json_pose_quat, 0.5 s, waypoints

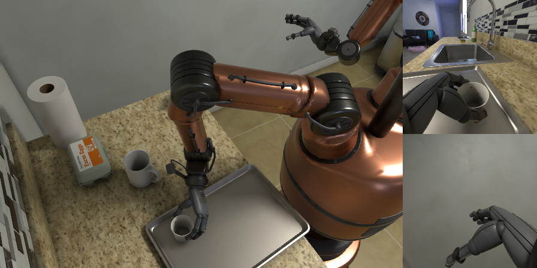R 446 -59 242, 58 81 -10, 81 -56 19, 81, tips 13 -10 103, 18 89 104, 3 90 105, -11 90 102. L 53 554 47, -16 74 -66, 98 21 -1, 49, tips 13 -9 104, 18 -71 105, 3 -71 105, -10 -67 102. Camera -300 683 905, 56 -30 -78, -48 -88 0
{"right": {"position": [0.446, -0.059, 0.242], "rotation": [0.246, -0.626, -0.399, -0.623], "gripper": 0.081, "thumb": [0.013, -0.010, 0.103], "index": [0.018, 0.089, 0.104], "middle": [0.003, 0.090, 0.105], "ring": [-0.011, 0.090, 0.102]}, "left": {"position": [0.053, 0.554, 0.047], "rotation": [0.324, -0.574, -0.707, -0.258], "gripper": 0.049, "thumb": [0.013, -0.009, 0.104], "index": [0.018, -0.071, 0.105], "middle": [0.003, -0.071, 0.105], "ring": [-0.010, -0.067, 0.102]}}

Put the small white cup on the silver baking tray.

{"left": {"position": [0.053, 0.554, 0.044], "gripper": 0.034, "thumb": [0.012, -0.023, 0.102], "index": [0.018, -0.062, 0.104], "middle": [0.003, -0.066, 0.104], "ring": [-0.010, -0.064, 0.102]}}
